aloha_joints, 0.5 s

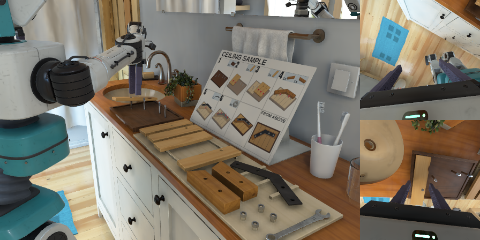R joints 97 -4 -85 28 93 -109 69, 568 -67 82, -19 -4 -98, -57 -81 14, 62. L joints 155 68 -115 121 -51 108 -125, 290 300 223, 0 0 -100, 0 -100 0, 128. Torso joints 346. Base. Camera -497 -796 439, 84 41 -36, 43 -90 -1
[2.698, 1.181, -2.001, 2.115, -0.893, 1.891, -2.181, 1.00, 1.687, -0.069, -1.478, 0.495, 1.624, -1.896, 1.205, 0.49, 0.346, 0.000, 0.000, 0.000]

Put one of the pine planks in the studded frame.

[2.698, 1.180, -2.001, 2.115, -0.892, 1.890, -2.180, 1.00, 1.669, -0.109, -1.487, 0.419, 1.612, -1.900, 1.167, 0.49, 0.346, 0.000, 0.000, 0.000]
